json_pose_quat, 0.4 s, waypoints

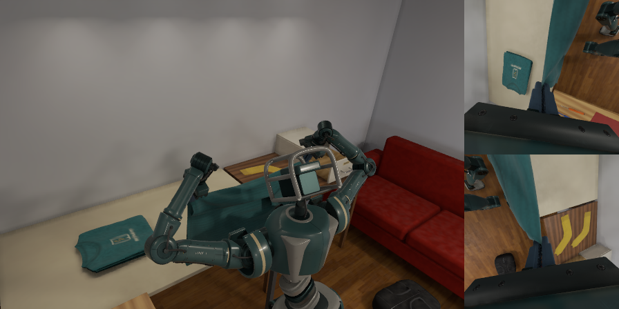R 302 -309 1225, 37 1 -93, 93 0 37, 4. L 304 306 1226, 38 -1 -92, -92 0 -38, 4. Base. Camera -596 771 1944, 72 -52 -46, -56 -83 5
{"right": {"position": [0.302, -0.309, 1.225], "rotation": [0.132, 0.692, 0.696, 0.138], "gripper": 0.004}, "left": {"position": [0.304, 0.306, 1.226], "rotation": [0.135, -0.692, 0.695, -0.139], "gripper": 0.004}, "base": [0.000, 0.000, 0.000]}

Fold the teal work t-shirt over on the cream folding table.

{"right": {"gripper": 0.002}, "left": {"position": [0.303, 0.306, 1.226], "gripper": 0.000}}
